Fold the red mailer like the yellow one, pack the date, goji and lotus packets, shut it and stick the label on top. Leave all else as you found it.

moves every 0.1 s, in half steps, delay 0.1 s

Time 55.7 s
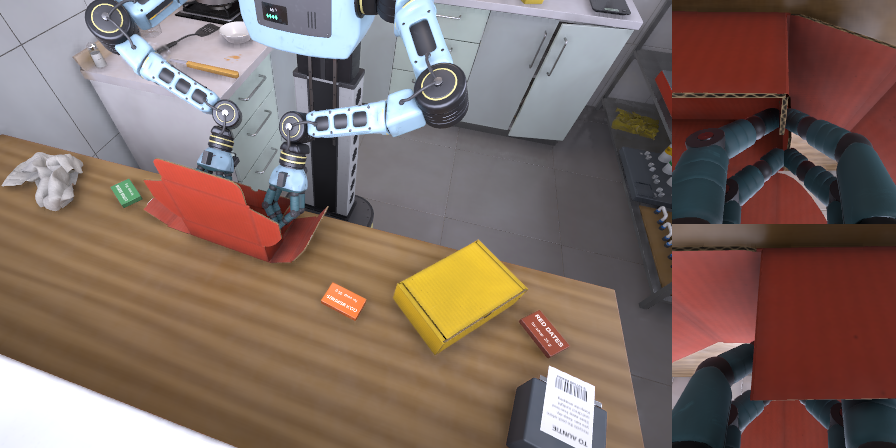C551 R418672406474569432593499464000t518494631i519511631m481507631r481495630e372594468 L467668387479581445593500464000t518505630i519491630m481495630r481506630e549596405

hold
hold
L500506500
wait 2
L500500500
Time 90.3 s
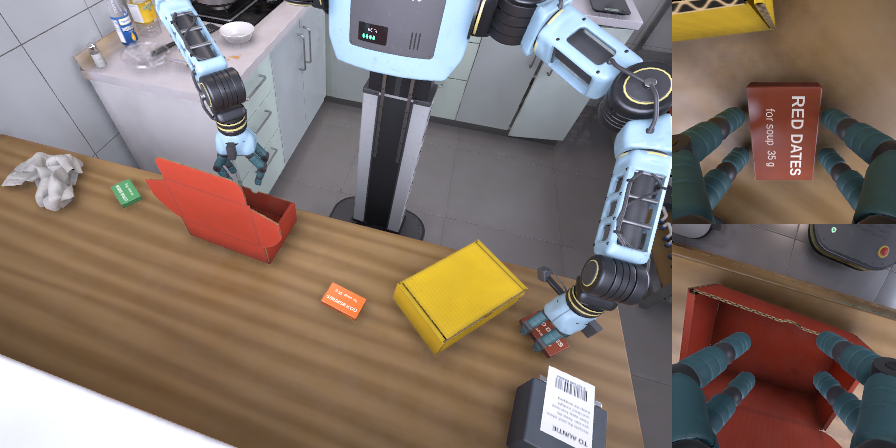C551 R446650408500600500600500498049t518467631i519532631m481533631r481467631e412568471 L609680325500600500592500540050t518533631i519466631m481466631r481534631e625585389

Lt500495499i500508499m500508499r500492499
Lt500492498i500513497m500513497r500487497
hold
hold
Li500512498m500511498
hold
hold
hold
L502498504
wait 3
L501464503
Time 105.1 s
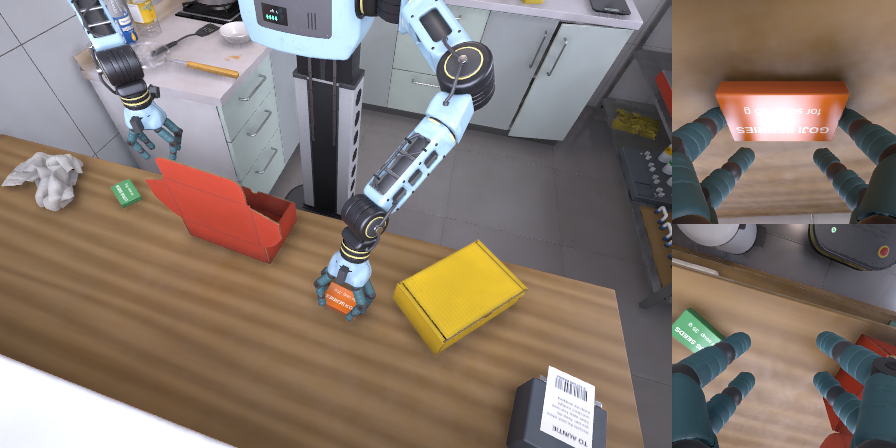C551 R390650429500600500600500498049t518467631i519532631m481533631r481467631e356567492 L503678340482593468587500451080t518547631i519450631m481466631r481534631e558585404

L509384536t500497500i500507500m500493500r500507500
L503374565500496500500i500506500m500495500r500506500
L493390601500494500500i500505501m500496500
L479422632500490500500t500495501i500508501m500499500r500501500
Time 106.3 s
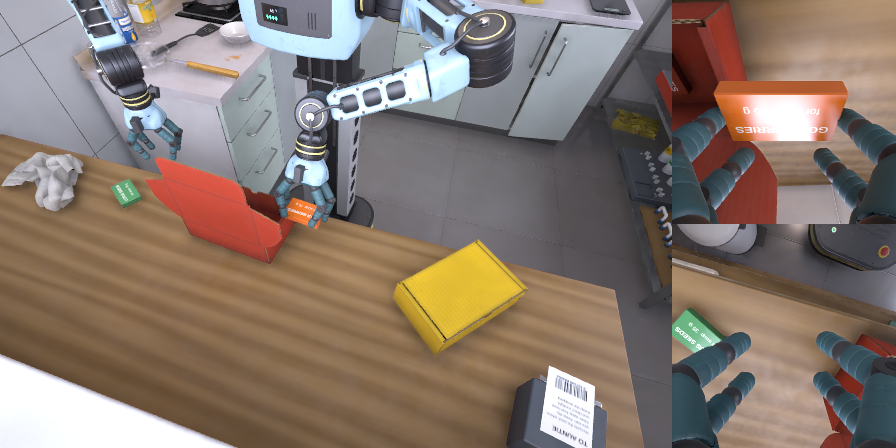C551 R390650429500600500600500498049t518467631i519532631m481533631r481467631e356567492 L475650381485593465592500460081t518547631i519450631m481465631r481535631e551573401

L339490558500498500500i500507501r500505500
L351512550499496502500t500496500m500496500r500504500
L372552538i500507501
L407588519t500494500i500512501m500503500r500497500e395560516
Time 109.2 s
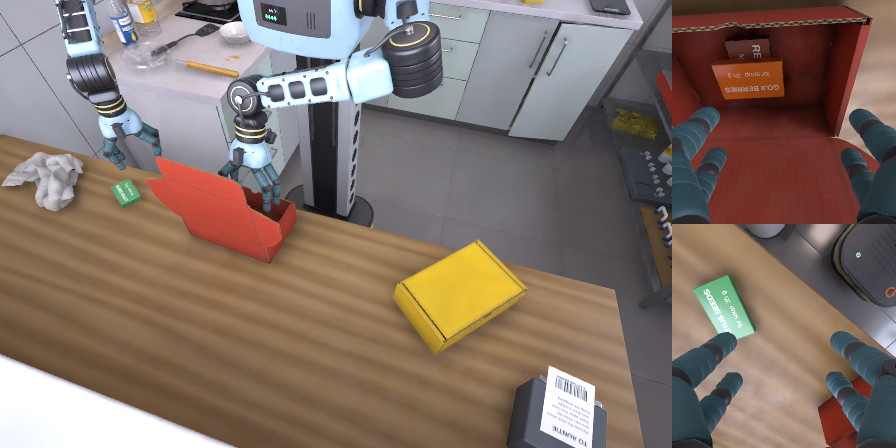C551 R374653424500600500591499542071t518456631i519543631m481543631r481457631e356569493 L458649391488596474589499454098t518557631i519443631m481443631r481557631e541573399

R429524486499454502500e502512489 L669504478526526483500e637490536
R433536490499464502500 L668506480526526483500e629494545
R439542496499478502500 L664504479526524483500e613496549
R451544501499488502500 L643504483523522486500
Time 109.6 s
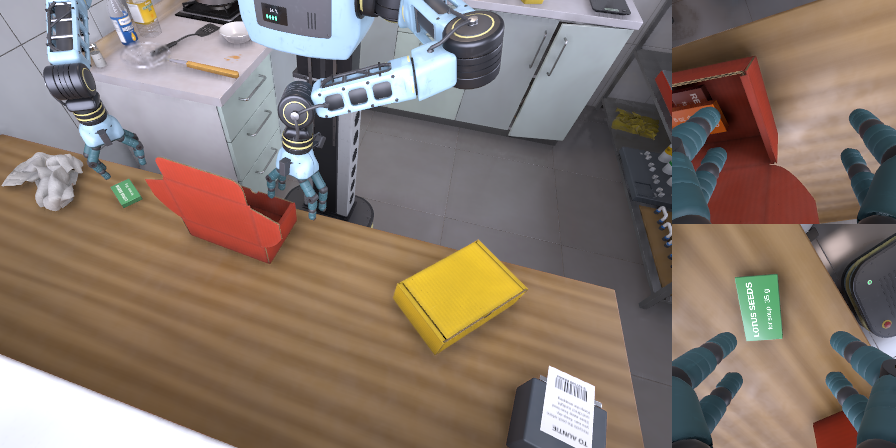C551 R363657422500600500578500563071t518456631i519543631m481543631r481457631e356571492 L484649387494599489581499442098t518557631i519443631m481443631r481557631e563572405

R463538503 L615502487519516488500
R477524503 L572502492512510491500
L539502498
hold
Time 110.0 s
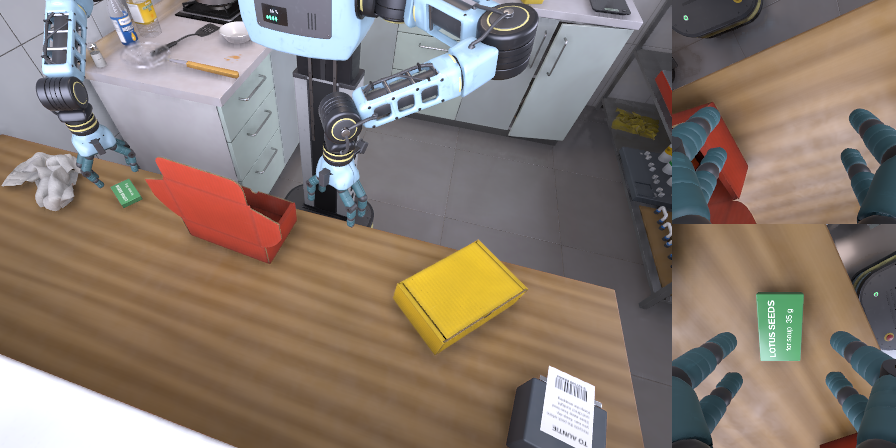C551 R357663422500600500576500565071t518456631i519543631m481543631r481457631e356573491 L502650385499600499576501435098t518557631i519443631m481443631r481557631e571572411

hold
hold
hold
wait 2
R503498502
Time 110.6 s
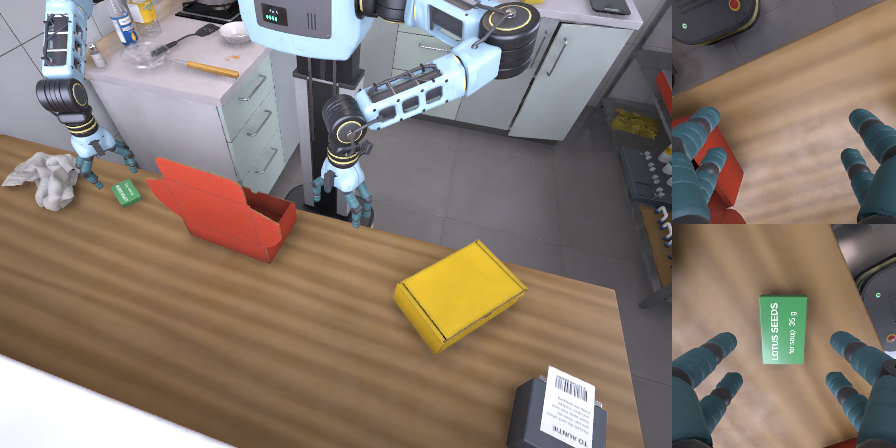C551 R356663422500600500576500565071t518456631i519543631m481543631r481457631e356573491 L503650385500600500576500435098t518557631i519443631m481443631r481557631e571572411

hold
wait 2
R499516502500502500500t500501500i500499500m500498500r500501500 Lt500493501i500505500m500505500r500495500
R499538502t500505500i500493500m500492500r500507500 Lt500487501i500511500m500511500r500489500
R499562502t500501500i500499500m500499500r500501500 Lt500488500i500511500m500511500r500489500
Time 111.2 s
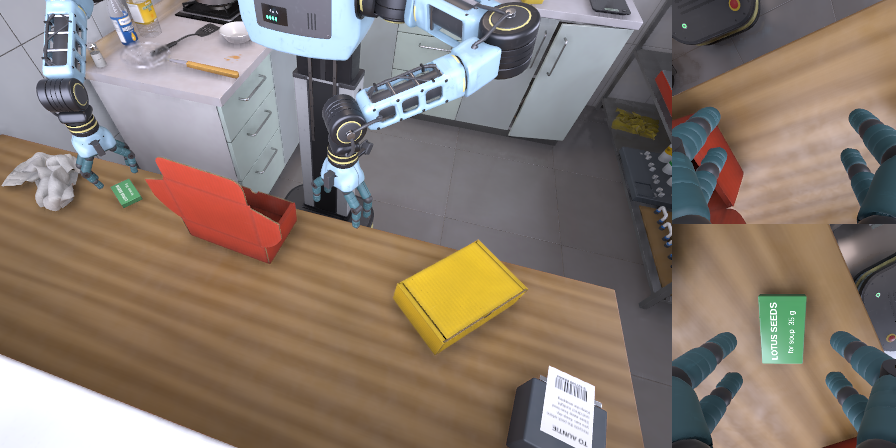C551 R356664422500600500576500565070t518457631i519543631m481542631r481457631e357574490 L503650385500600500576500435091t518554631i519446631m481446631r481554631e571572411

R500576500500502500500i500501500 Lt500490500i500511500m500511500r500489500
R500572500m500503500e513532466 Lt500489500i500511500m500511500r500489500
R502558501m500502500e512524472 Lt500489500i500511500m500511500r500489500
R501536503 Lt500489500i500511500m500511500r500489500
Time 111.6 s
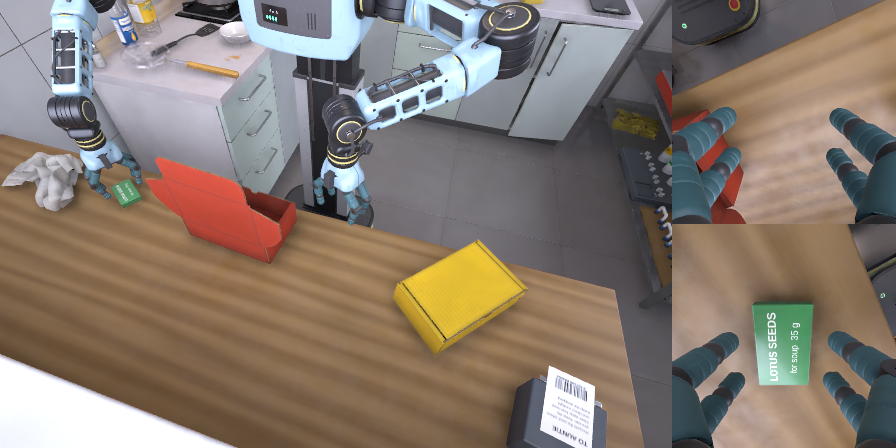C551 R356676422500600500577500564068t518458631i519542631m481541631r481458631e358579486 L503650385500600500576500435063t518538632i519459631m481459631r481541631e571572411

Lt500488500i500512500m500512500r500488500
Lt500488500i500512500m500512500r500488500
R502500501 Lt500487500i500512500m500512500r500488500
Lt500494500i500512500m500512500r500488500
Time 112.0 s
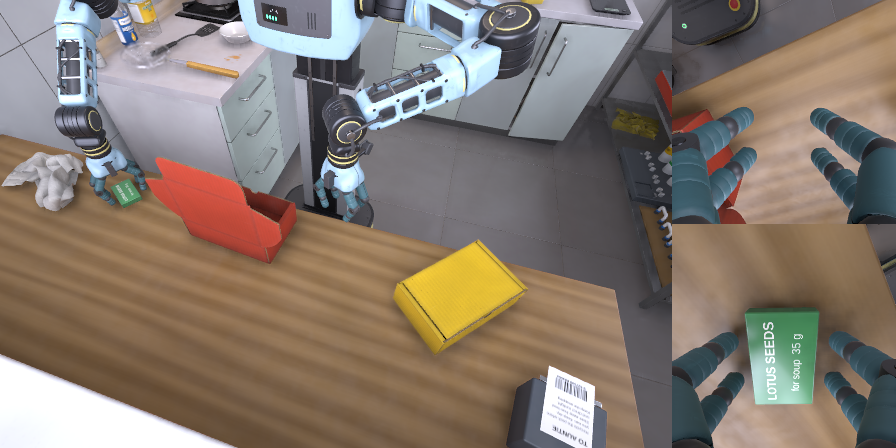C551 R356679422500600500577500564068t518458631i519542631m481542631r481458631e359580485 L503650385500600500576500435035t518524632i519473632m481473632r481527632e571572411

Lt500495499i500506499m500506499r500494499
Rt500504500i500496500m500495500r500504500 Lm500502499
R502500501t500512500i500488500m500488500r500512500 Lt500494498i500506498m500506498r500494498
R501504503t500512500m500488500 Lt500499500i500502500m500502500r500498500
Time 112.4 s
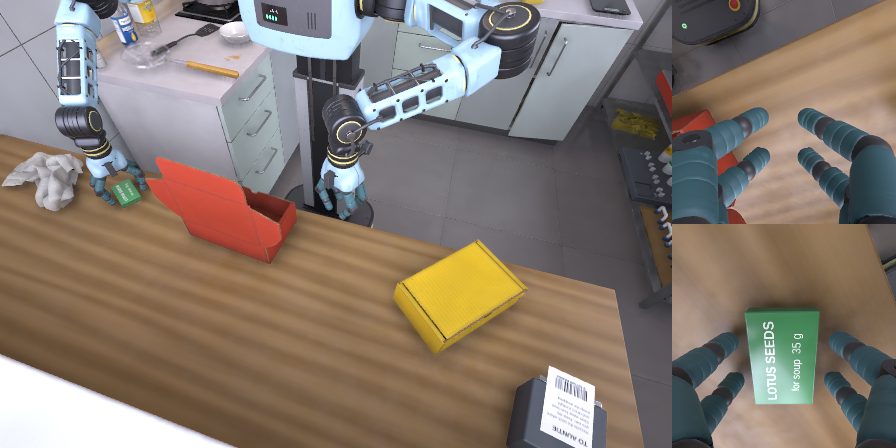C551 R356679422500600500577500564064t518460631i519540631m481540631r481460631e359580485 L503650385500600500576500435020t518517631i519481631m481481631r481519631e571572411

Rt500503500i500497500m500498500r500503500 Lt500499500i500504499m500503499r500497499
Rt500503499i500494499m500494499r500506499 Lt500502501i500500501m500500501r500500501
Rt500507499i500489498m500488498r500511498
Rt500509498i500486497m500485497r500514497
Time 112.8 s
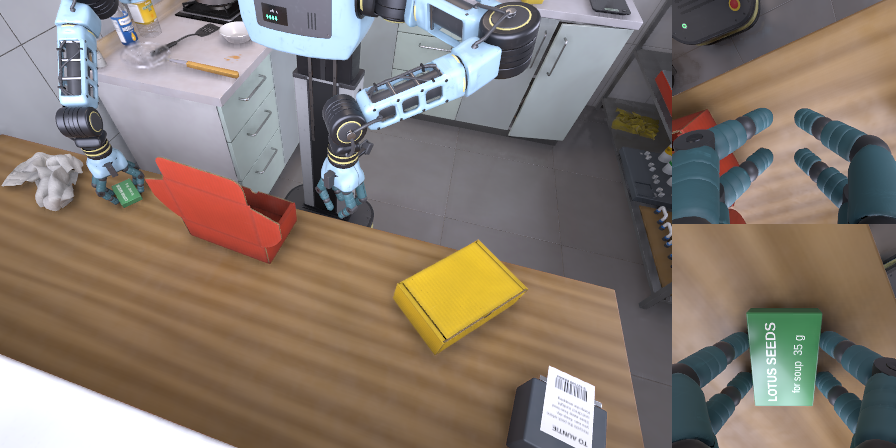C551 R356680422500600500577500564049t518468631i519533631m481532631r481467631e359580485 L503650385500600500576500435016t518516631i519484631m481483631r481517631e571572411

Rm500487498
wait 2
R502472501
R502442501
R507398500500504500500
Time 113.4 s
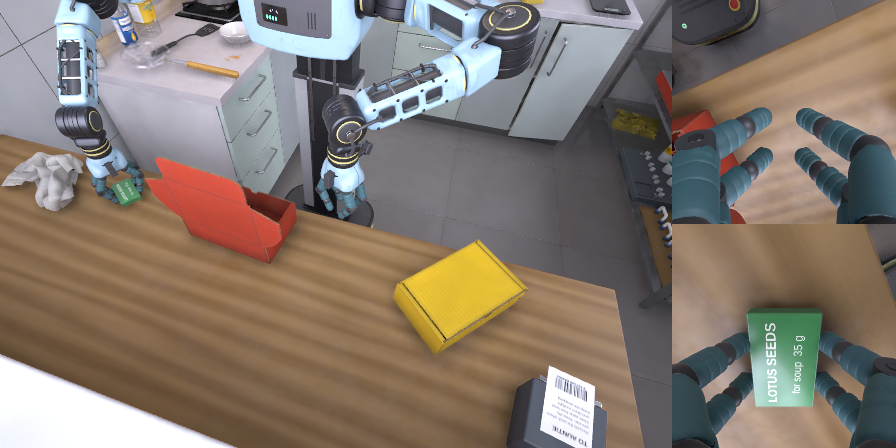C551 R356677422500600500577500564047t518469630i519532631m481532631r481468631e358579486 L503650385500600500576500435017t518517631i519483631m481483631r481517631e571572410

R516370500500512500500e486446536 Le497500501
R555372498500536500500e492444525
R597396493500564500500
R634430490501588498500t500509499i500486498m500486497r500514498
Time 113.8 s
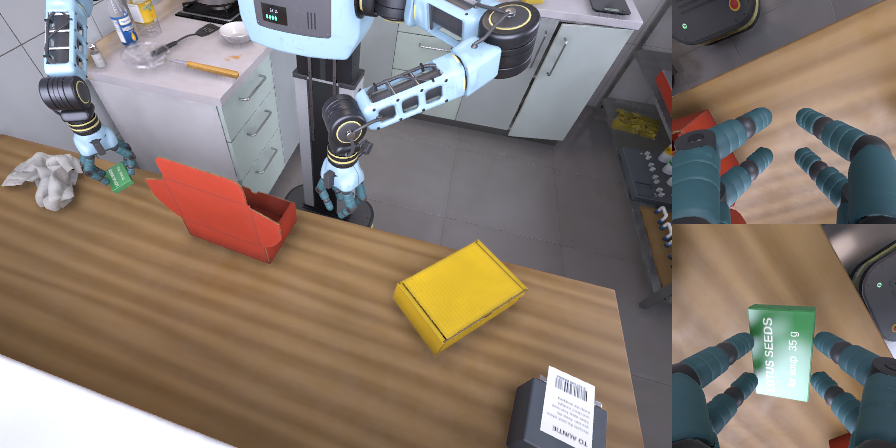C551 R363658421500600499586501551033t518474629i519524629m481523630r481477629e356571491 L503650385500600500576500435017t518517631i519483631m481483631r481517631e571572410

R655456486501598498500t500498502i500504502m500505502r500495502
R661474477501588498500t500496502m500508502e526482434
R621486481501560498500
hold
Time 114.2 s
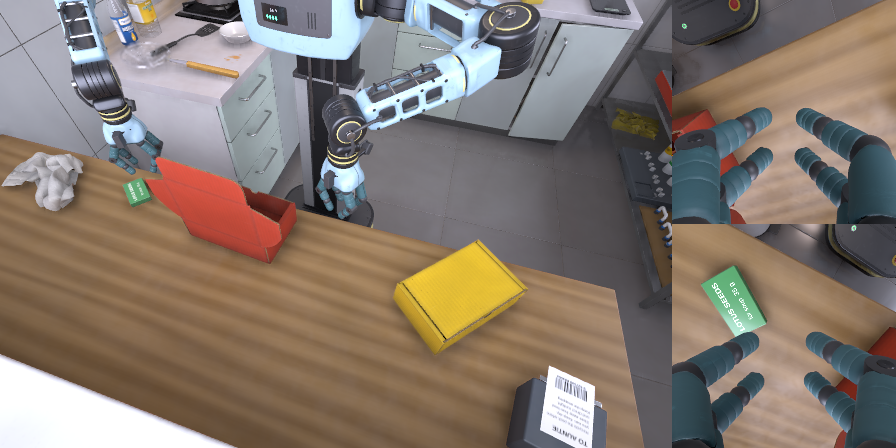C551 R386652418499600500600501506037t518473631i519526631m481527631r481473631e359567483 L503650385500600500576500435017t518517631i519483631m481483631r481517631e571572410

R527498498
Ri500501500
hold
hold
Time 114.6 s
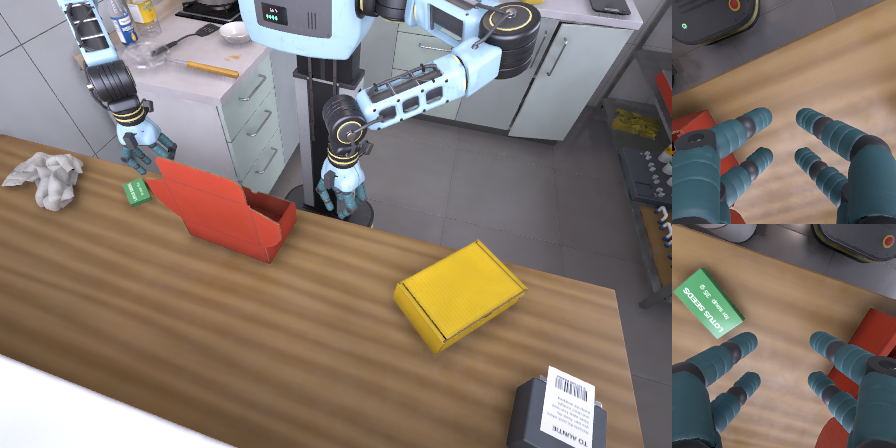C551 R390652417500600500600500500039t518472631i519528631m481528631r481472631e360567482 L503650385500600500576500435017t518517631i519483631m481483631r481517631e571572411

R470514508500480500500t500498500i500502500m500502500r500498500
R437532516500460500500t500486500i500514500m500514500r500486500
R397552524500436500500t500486500i500514500m500514500r500486500
R375564530500422500500
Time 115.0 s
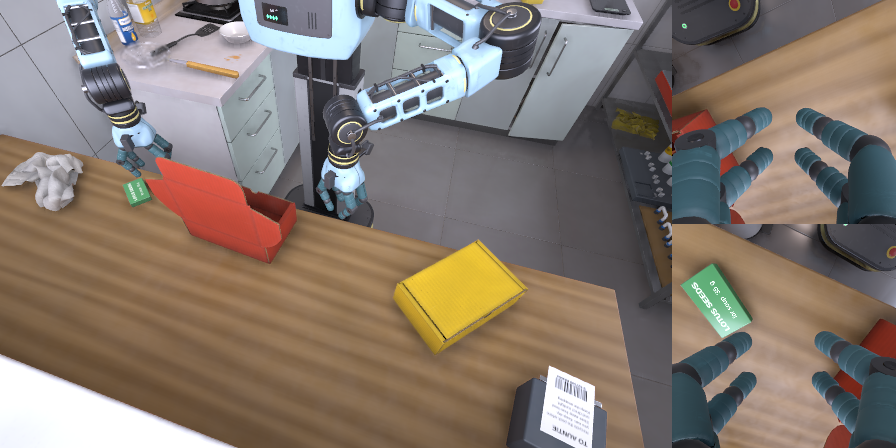C551 R382656419500600500598500518059t518462632i519537631m481537631r481463631e359569485 L503650385500600500576500435017t518517631i519483631m481483631r481517631e571572411

R378560529500426500500e489522533
R398548525499438502500e492518521
R437530516499460502500t500499500
R469514509i500501500
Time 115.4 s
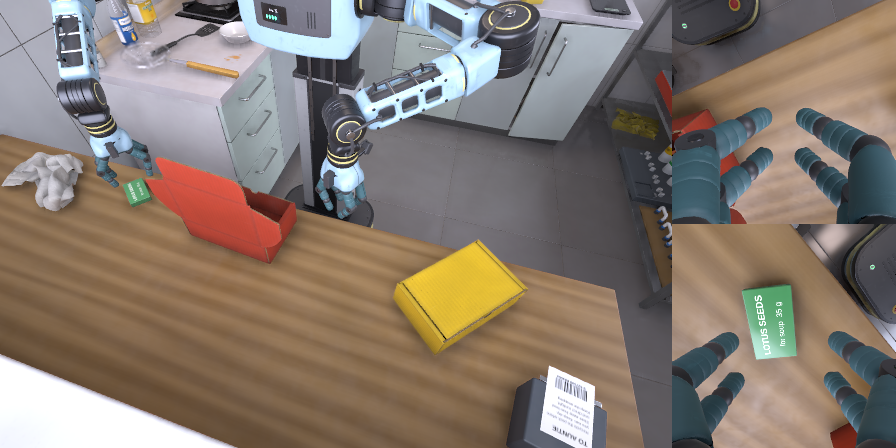C551 R365665423501600500586499552068t518458631i519542631m481542631r481458631e357573490 L503650385500600500576500435017t518517631i519483631m481483631r481517631e571572411

hold
hold
hold
hold
R502516501
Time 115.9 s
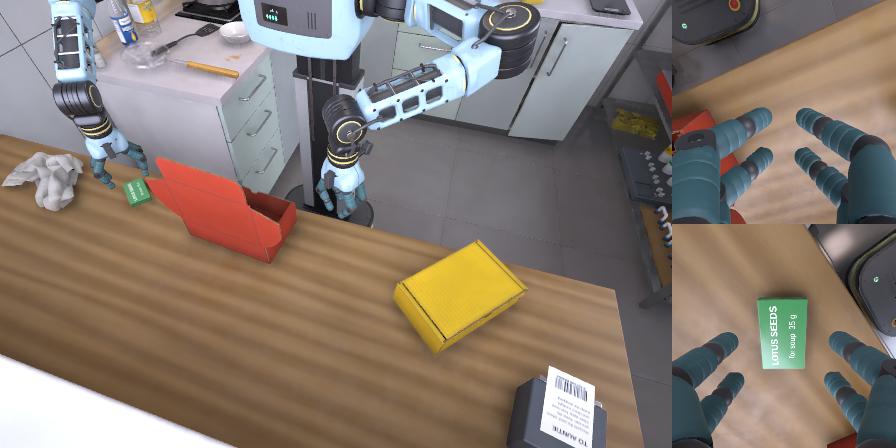C551 R363665423500600500584500554068t518458631i519542631m481542631r481458631e357573490 L503650385500600500576500435017t518517631i519483631m481483631r481517631e571572411

R502534501
R502554501
R500564500
R501562503
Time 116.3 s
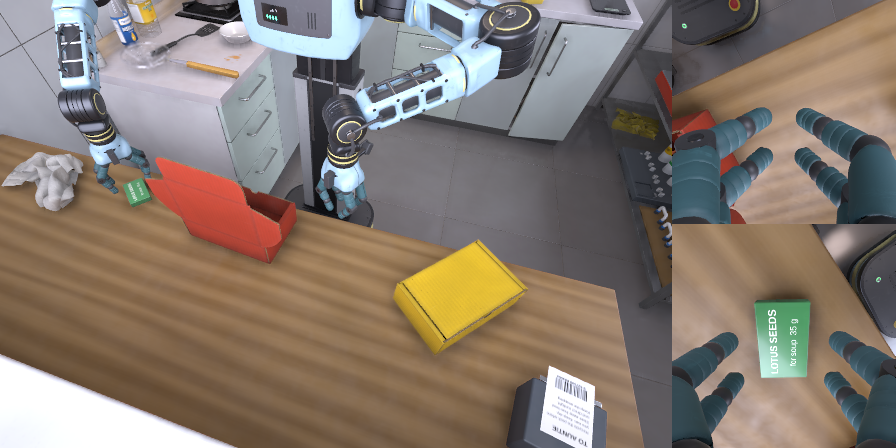C551 R363672423500600500584500554068t518458631i519542631m481542631r481458631e358576487 L503650385500600500576500435017t518517631i519483631m481483631r481517631e571572410

R501552503
R501532503
hold
hold
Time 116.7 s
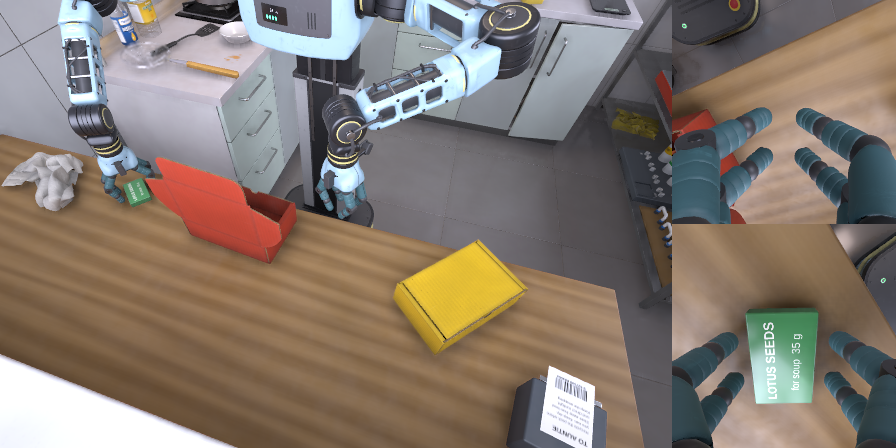C551 R363679423500600500584500554068t518458631i519542631m481542631r481458631e359580485 L503650385500600500576500435017t518517631i519483631m481483631r481517631e571572411

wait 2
R502502501t500511500i500488500m500488500r500512500
R502504501
R502504501t500511500i500488500m500488500r500512500
Rt500503499i500496499m500495499r500505499
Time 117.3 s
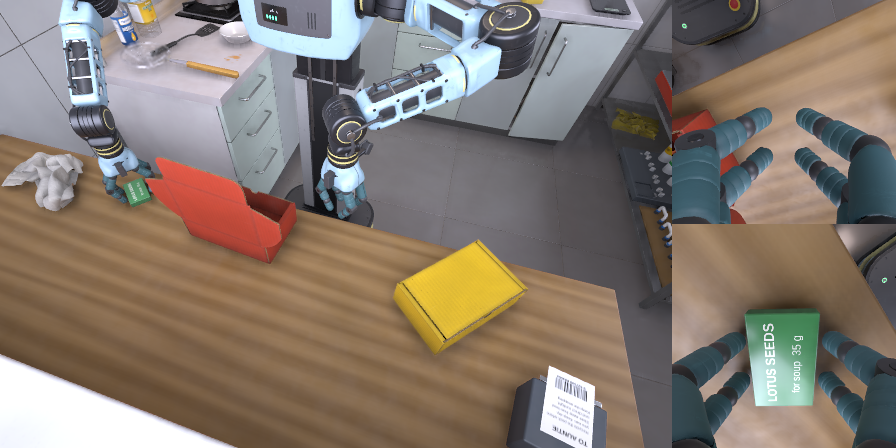C551 R363680423500600500584500554051t518467631i519533631m481533631r481467631e359580485 L503650385500600500576500435017t518517631i519483631m481483631r481517631e571572411

Rt500505499i500492499m500491499r500508499
Rt500508498i500487497m500486497r500513497
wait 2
R501472503
R502438501m500488498e491470518
R507392500500506500500e486452531
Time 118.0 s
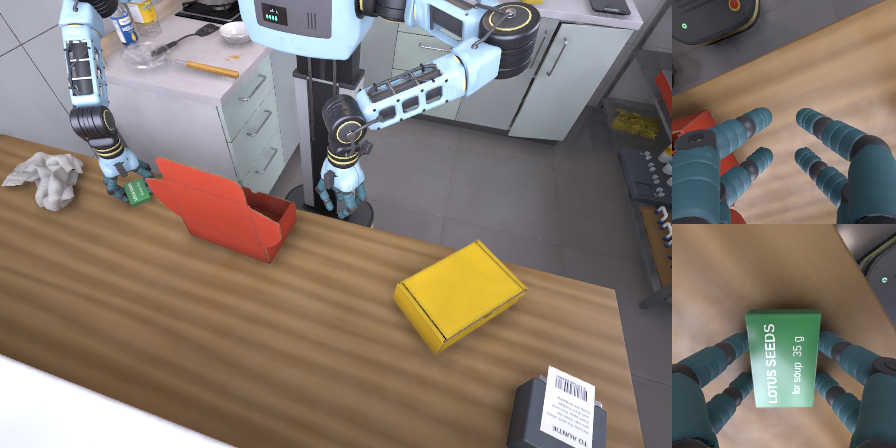C551 R363678423500600500584500554047t518468631i519532631m481532631r481468631e358578486 L503650385500600500576500435017t518517631i519483631m481483631r481517631e571572410

R522362499500516500500e488440535
R562370493500548500500
R604396486500578500500
R641432475500596500500
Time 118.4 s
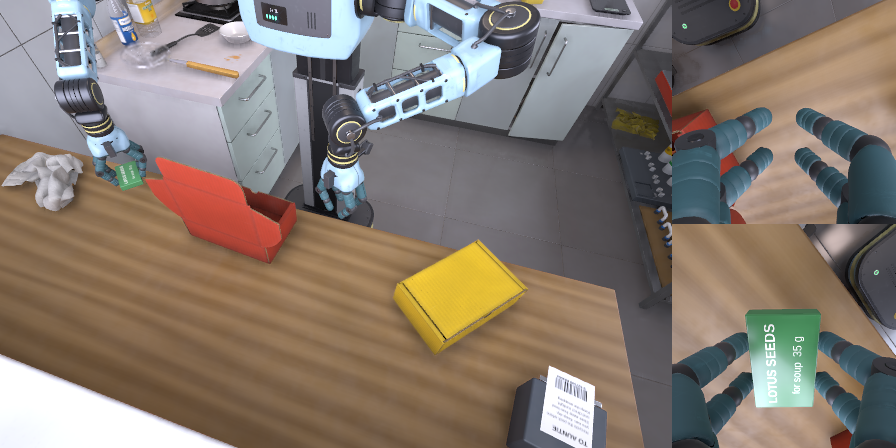C551 R368659422500600499591500542047t518468631i519532631m481532631r481468631e357570490 L503650385500600500576500435017t518517631i519483631m481483631r481517631e571572410

R661458466501596498500e531474425
R669476455501578498500
R674486448501558498500
R675490442501542498500
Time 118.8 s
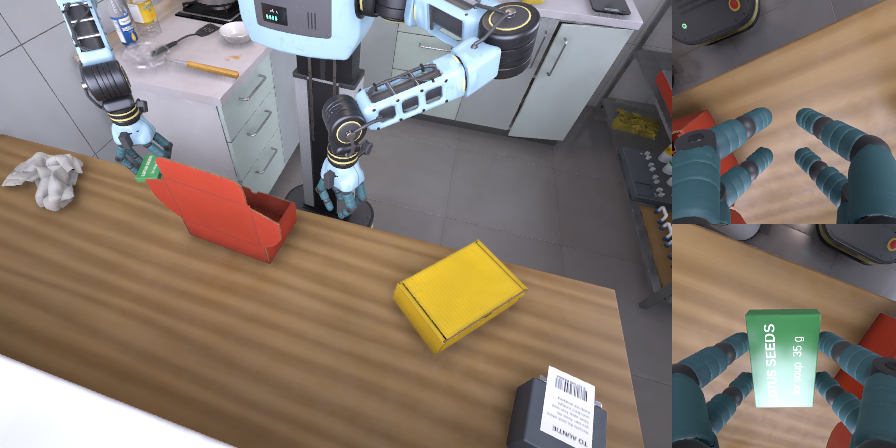C551 R393652416499600500600501494047t518468631i519532631m481532631r481468631e363567477 L503650385500600500576500435017t518517631i519483631m481483631r481517631e571572411

R676492440501534498500e587500382
R676494440499530497500e602502384
R673498441498528499500
R662522441498526499500
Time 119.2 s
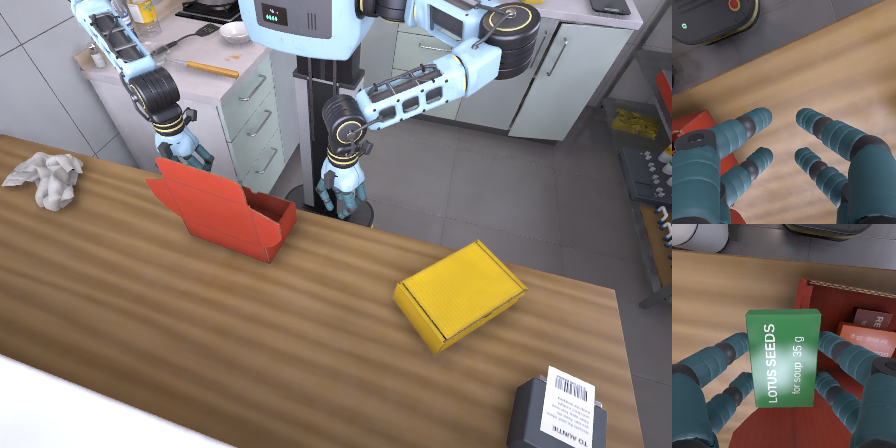C551 R420651406499600501597501475047t518468631i519532631m481532631r481468631e378567458 L503650385500600500576500435017t518517631i519483631m481483631r481517631e571572410

R642548443498524499500
R596582453
R550600467e569566467
R517596483
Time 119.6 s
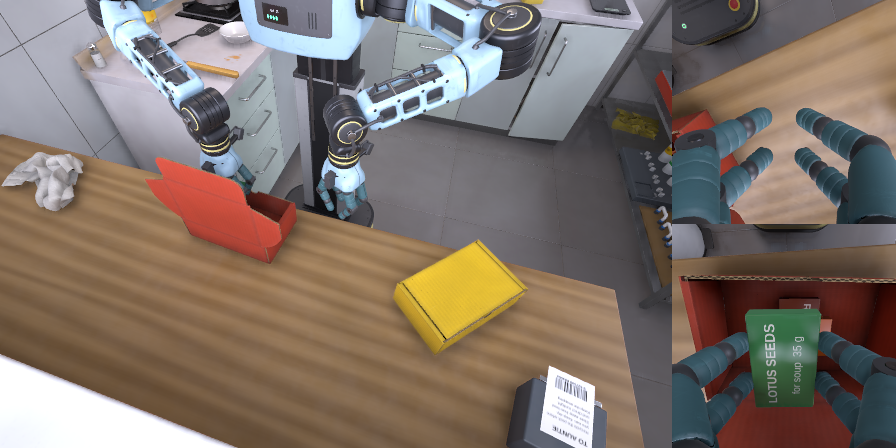C551 R441659397499600501593501463047t518468631i519532631m481532631r481468631e394576447 L503650385500600500576500435017t518517631i519483631m481483631r481517631e571572411

R501576494
R498552499
R499532502
R501518503
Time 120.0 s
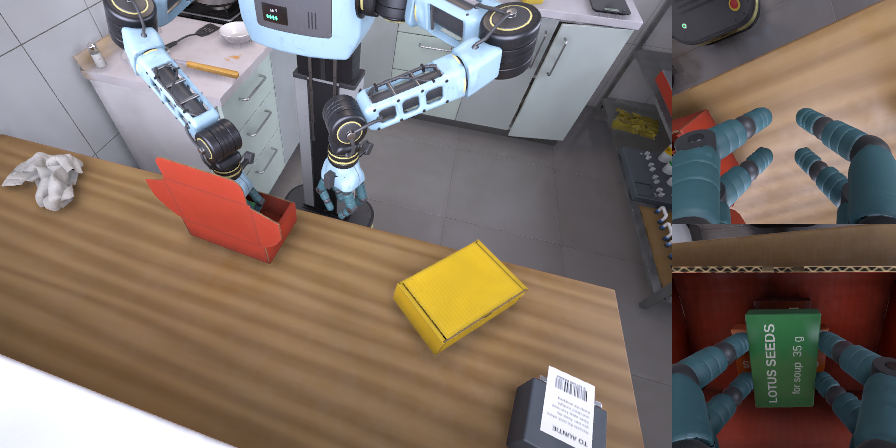C551 R442671395500600501593501463047t518468631i519532631m481532631r481468631e397582446 L503650385500600500576500435017t518517631i519483631m481483631r481517631e571572411

hold
hold
hold
R499500502t500504500i500494499m500494499r500506499
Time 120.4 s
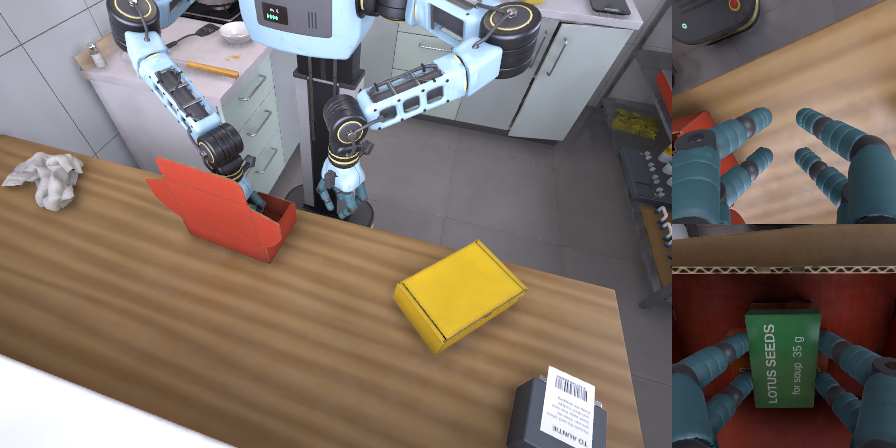C551 R442672395500600500593500463048t518468631i519532631m481532631r481468631e397582446 L503650385500600500576500435017t518517631i519483631m481483631r481517631e571572410

R499498502t500499500i500499500m500499500r500499500
R499494502t500498500i500502500m500502500r500498500
R500486504t500496500i500504500m500504500r500496500
R501452510t500493500i500508500m500508500r500493500
R503414514
R504384516e472432509 Le500500500
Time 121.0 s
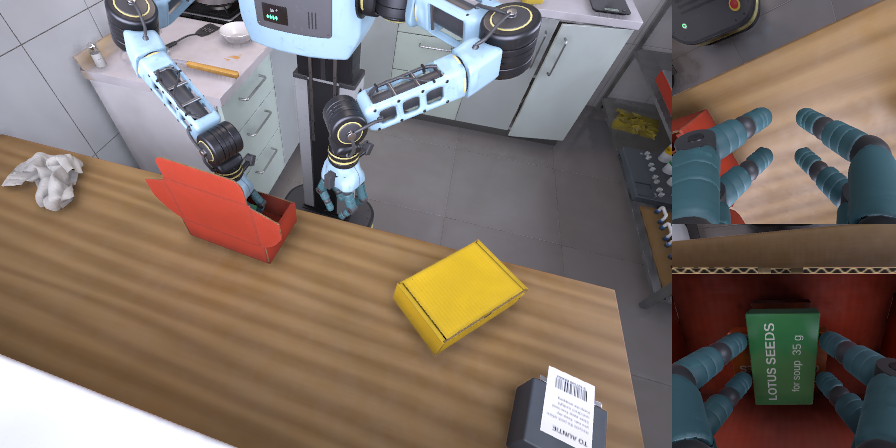C551 R442668395500600500593500463060t518462631i519537631m481537631r481462631e395579447 L503650385500600500576500435017t518517631i519483631m481483631r481517631e571572410

R505380519e475432511
R503410514e487448506
R501450510
hold
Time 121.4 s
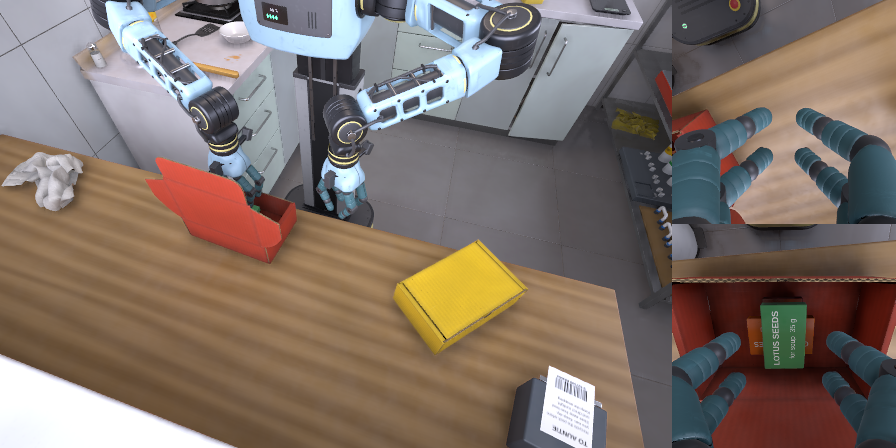C551 R443651397500600499593500463065t518459631i519540631m481540631r481460631e392569448 L503650385500600500576500435017t518517631i519483631m481483631r481517631e572572411

hold
hold
hold
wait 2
R498500503
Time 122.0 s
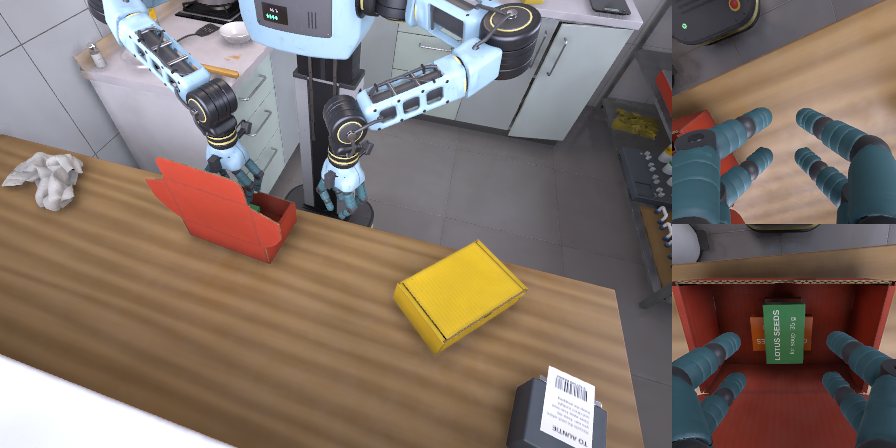C551 R443650398500600500593500463065t518459631i519540631m481540631r481459631e392569448 L503650385500600500576500435017t518517631i519483631m481483631r481517631e572572411

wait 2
R466498517500492500500t500512500i500488500m500488500r500512500 L493496491499514502500
R434494533500480500500 L487492478498530503500
R393492550500466500500t500512500i500488500m500488500r500512500 L479488464499548506500
R367490562500458500500t500512500i500488500m500488500r500512500e396482580 L474484454498558508500
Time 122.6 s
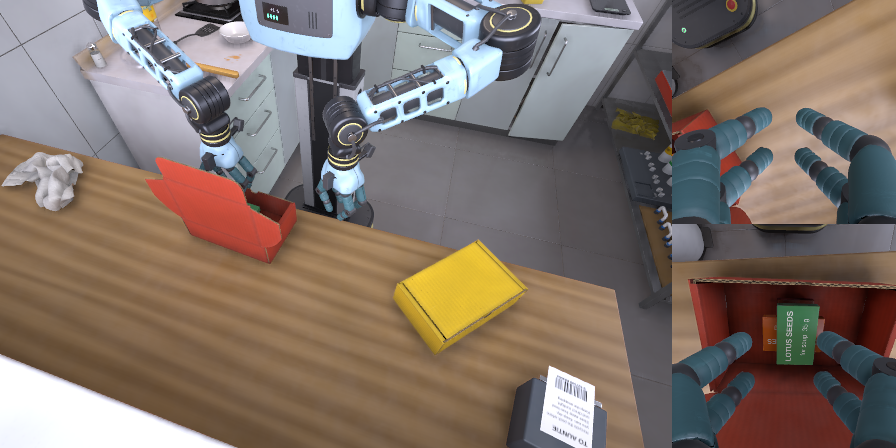C551 R435650401500600500596500471043t518471631i519530631m481530631r481470631e384568453 L502650382498600500567501426017t518517631i519483631m481483631r481517631e570572410

R352488568501452498500t500512500i500488500m500488500r500512500e394482595 L473482449497566510500
R347488572500450500500t500501500i500497500m500497500r500503500e402482605 L474482447496568511500
R347488572502450501500t500504499i500492498m500492498r500508498 L474482447496570511500e470492484
R349488568502446501500t500501500i500499500m500498500r500502500 L472482446496570511500e467498480
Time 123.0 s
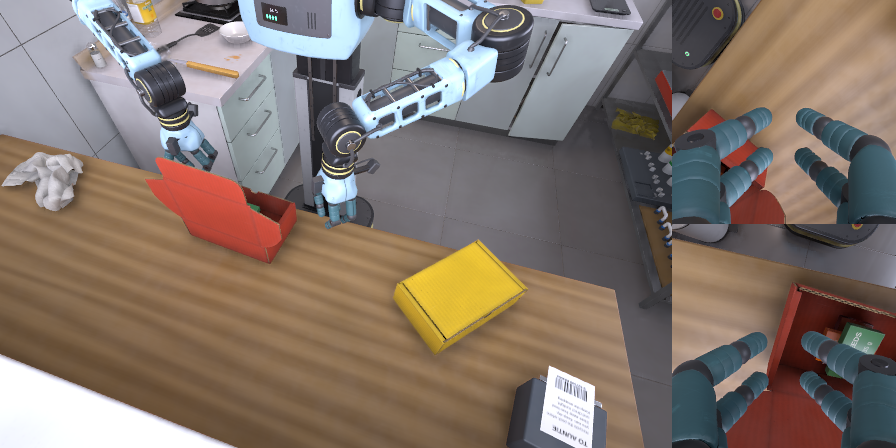C551 R411648412500600499600500498026t518479631i519521631m481521631r481479631e368565469 L497647373492600501535503406017t518517631i519483631m481483631r481517631e567572408

R356486546498432499500t500505499i500494499m500494499r500506499 L473482444497570510500e464498483
R368482514493412496500t500502501i500498501m500498501r500502501 L473484444497570510500e462504482
R394482471488392493500t500502499i500497499m500497499r500503499 L472486446497570510500e456502480
R423480433486380489500t500499501i500501501m500501501r500499501 L468484448496568511500
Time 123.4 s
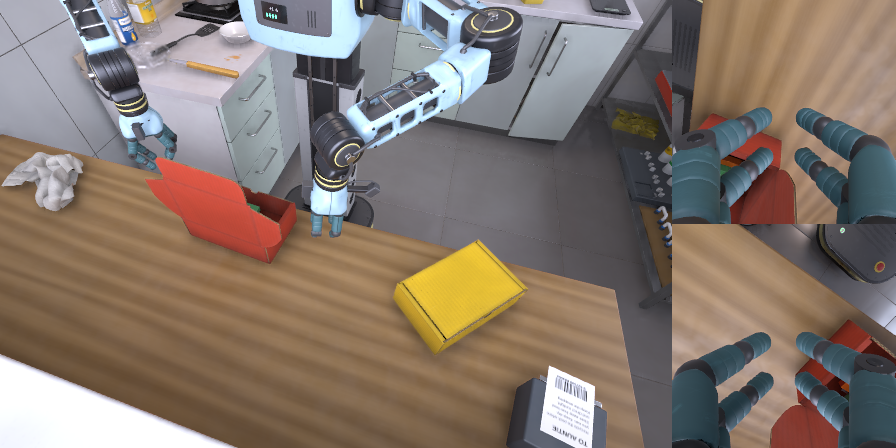C551 R390645416504600497591498541017t518483631i519517630m481516631r481484631e359565484 L492644364488599503496503400017t518517631i519483631m481483631r481517631e561572405

R453480407484374488500t500500501i500501501r500499501 L456484457497562510500
R478480396482378487500t500500501i500501501m500501501r500499501 L445486472497554510500
R513484412485408491500 L443490489497536505500
R538490437490444494500 L450494505
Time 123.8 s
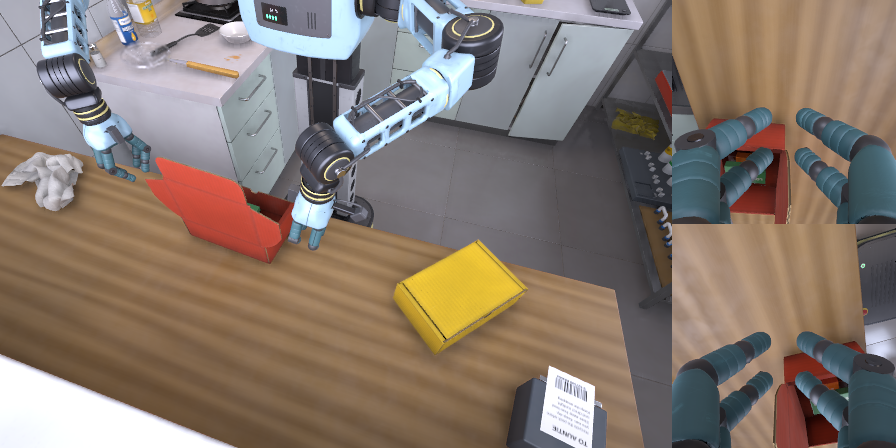C551 R384643400514599494547498588018t518483631i519517631m481517631r481483631e362569477 L484642358484599507465501406017t518517631i519483631m481483631r481517631e552573401

R542494465 L469496509
L485498510499502502500
hold
R504498500
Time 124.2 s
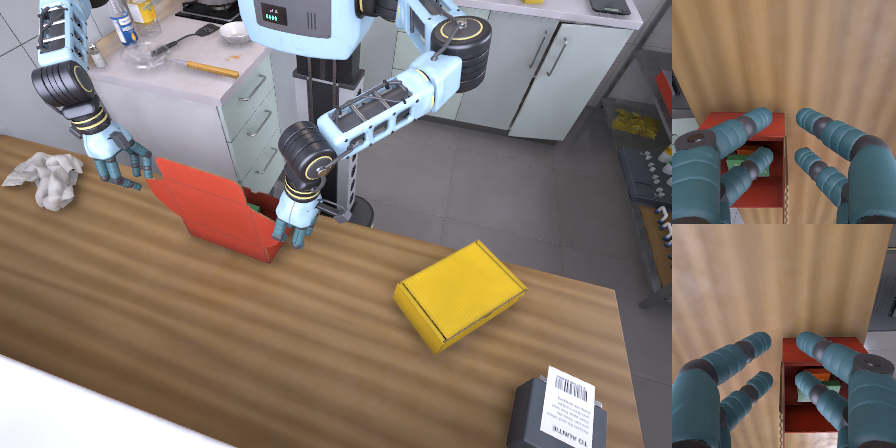C551 R389642396516599494537499593018t518483631i519517631m481517631r481483631e365570473 L480642359484598507463500407017t518517631i519483631m481483631r481517631e550573401

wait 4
R502498501
hold
hold
hold
R528498491500502500500t500501500i500499500m500499500r500501500e513496482 L474498512500496500500t500499499i500502499m500502499r500498499
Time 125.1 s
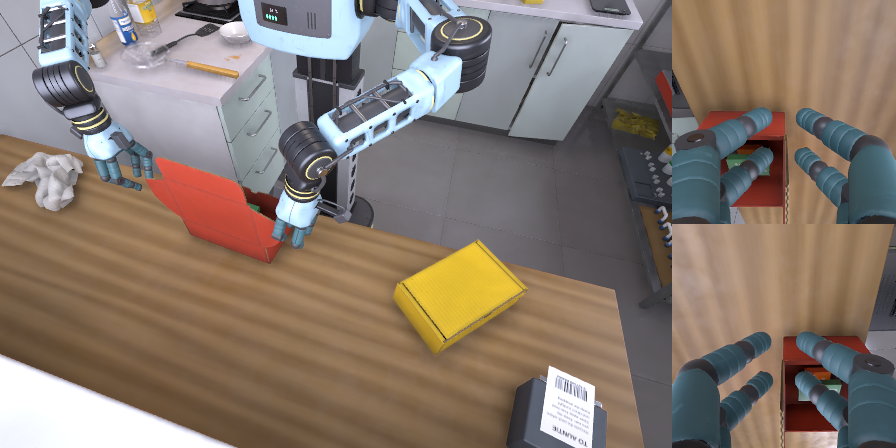C551 R389642396516599494538500593018t518483631i519517631m481517631r481483631e365570472 L480642359484598507463500407017t518517631i519483631m481483631r481517631e550573401

R552498482500504500500e523492469 L449498523500494500500t500499500i500501500m500501500r500499500
R568498476 L432500527
R564500475 L435500526
R552500480 L447500522
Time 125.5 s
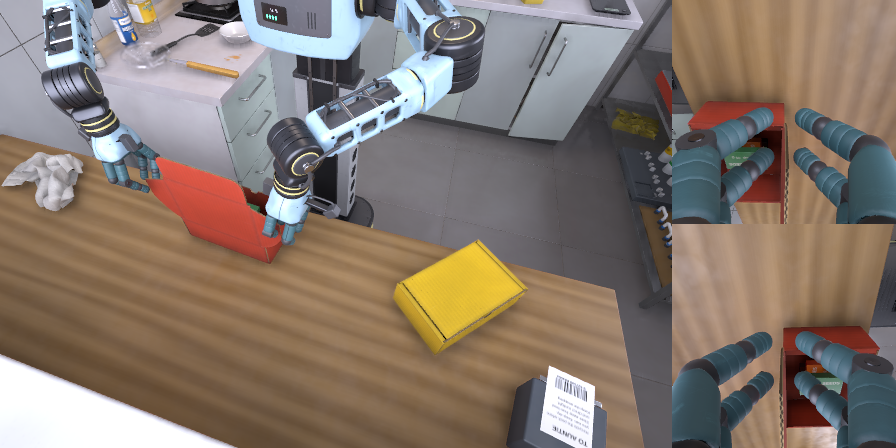C551 R397642393516599494539500592017t518484631i519517631m481516631r481484631e369569467 L472642362484598506465500406015t518516631i519484631m481484631r481516631e544573399

R539498486 L462498517
R525498494 L477498512
hold
hold
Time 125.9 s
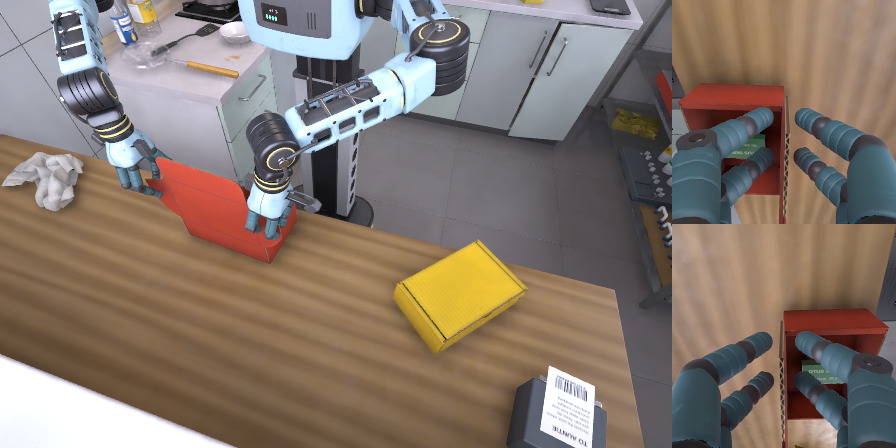C551 R403642390516599494539499592017t518484631i519516631m481516631r481484631e371569465 L466642364484598506465500406015t518516631i519484631m481484631r481516631e540574399

hold
hold
Rt500506500i500495500m500494500r500505500 Lt500495500i500505500m500505500r500495500
L502498504500498500500
R501498505498506499500t500506500i500495500m500494500r500506500 L502498504500494500500t500495500i500505500m500505500r500495500
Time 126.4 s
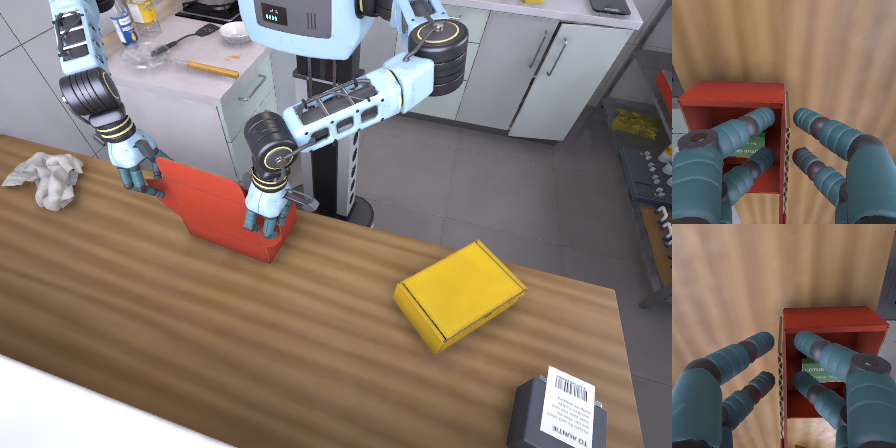C551 R403642390516599494539499592009t518488632i519513631m481513631r481487631e371569465 L466642365484598506465500406009t518512631i519487631m481487631r481513631e540574399

R502498508498512499500t500506500i500495500m500494500r500506500 L503498507500486500500t500495500i500505500m500505500r500495500
R506498513497528501500t500506500i500495500m500494500r500506500 L504498512497472501500t500495500i500505500m500505500r500495500
R510498518496546502500t500501500i500495500m500497500r500506500 L507498520495454501500t500495500i500505500m500505500r500495500e523486504
R517500526492570502500t500500499i500495500m500500499 L507500532492432505500t500498499i500503499m500504499r500497499e534478506
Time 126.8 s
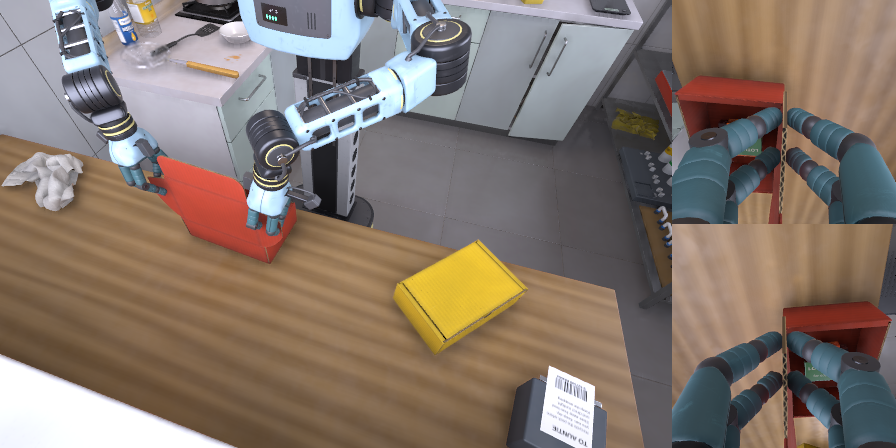C551 R403642391515598490551501586001t518492632i519509632m481509632r481492632e369568466 L466642366483598503478499403000t518508632i519492632m481491632r481508631e543573399

R523502532490590501500t500507497i500493497m500491496r500507497 L507502539491412507500t500493496i500510495m500511495r500491495
R532504536487606499500t500514494i500489494m500483492r500513493e488474521 L502504548491396511500t500488493i500516491m500518490r500485491
R538504534483616497500t500518492i500485491m500477488r500517490e497474510 L496504549490384513500t500486493i500516491m500520489r500484491
R544506531478624494500t500516492i500484491e505474499 L490506552489376519500
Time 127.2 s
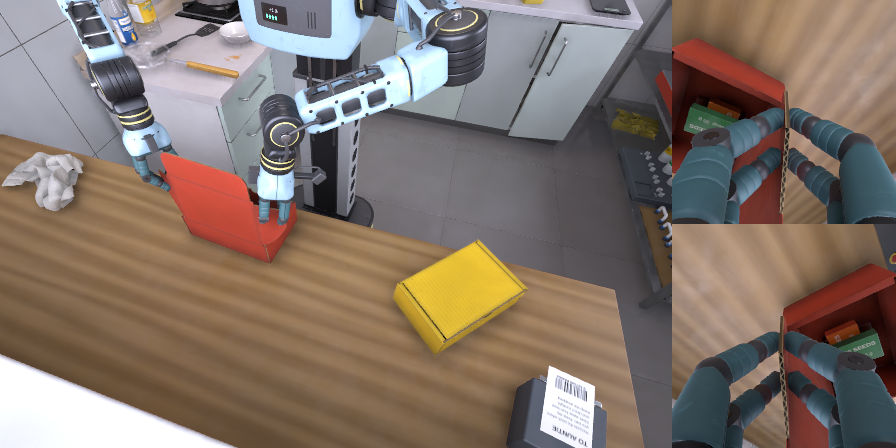C551 R407642396505597478588506548000t518493631i519507631m481508631r481494631e367564470 L467643372481597488530494405000t518508631i519494630m481492631r481506630e548569400

R548510529474626493500t500514493r500517490e513484487 L484510554486374524500m500518490
R549512527467624489500e519496476 L483512552484378530500
R547518523460614490500i500483491 L482518550478388536500
R541526529449586495500 L489526549466416540500
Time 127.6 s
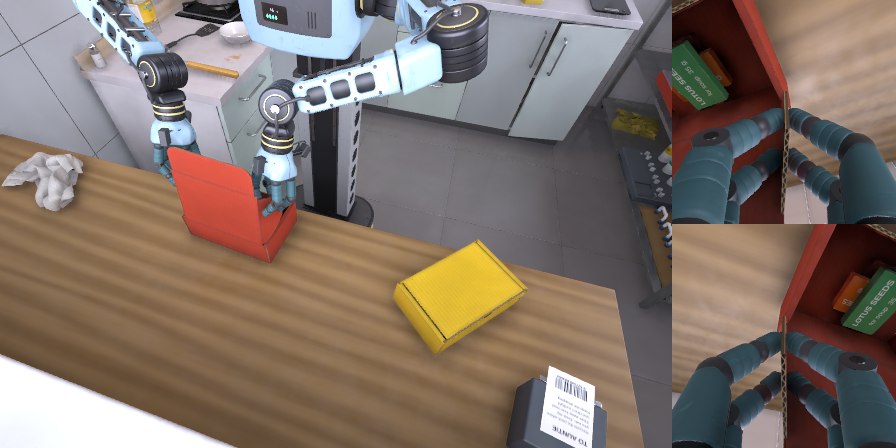C551 R414644400488593464598505481000t519494631i519507631m481508631r481494631e369562468 L465644379483593467584495445000t518508631i519494630m481492631r481506630e547569400

R534536537438556502500 L500536551453444539500
R527550544428526515500 L511550551437474539500
R523560547421508523500 L515560549427492536500
R520562540424500526500e528628477 L514562543425500532500
